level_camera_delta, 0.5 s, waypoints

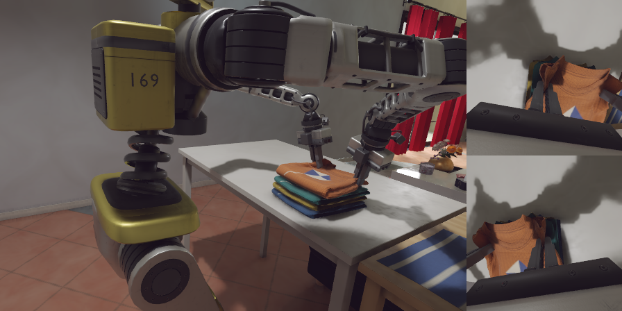R 387 283 815, -1 95 32, 52 28 -81, 5. L 303 285 950, 24 96 -10, 49 -21 -85, 6. Base. Camera 1130, 2 28 96, 100 -6 0

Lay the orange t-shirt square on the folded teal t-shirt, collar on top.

R499505498499500502495 L498503501498499503501 B500500500
